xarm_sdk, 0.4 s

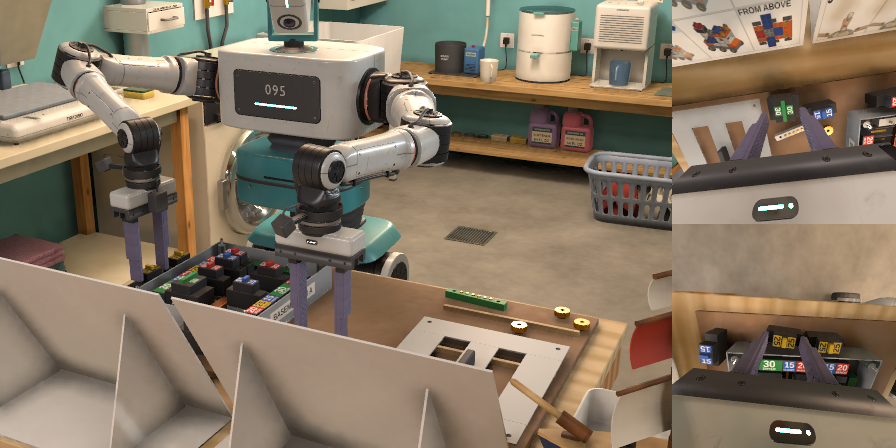R 465 -95 72, 0 0 -100, -100 8 0, 58. L 616 356 111, 0 0 -100, 0 -100 0, 58. Base. Camera 1746 979 749, -83 -44 -34, -46 89 -1
right.set_servo_cartesian([465.2, -94.7, 71.7, -180.0, 0.1, -94.8])
right.set_gripper_position(386)
left.set_servo_cartesian([616.2, 356.5, 111.5, -180.0, 0.0, 0.2])
left.set_gripper_position(386)
base.move(0.0, 0.0, 0.0)

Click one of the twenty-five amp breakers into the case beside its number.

right.set_servo_cartesian([465.1, -95.2, 64.7, -180.0, 0.1, -94.8])
right.set_gripper_position(209)
left.set_servo_cartesian([615.9, 356.4, 111.6, -180.0, 0.0, 0.2])
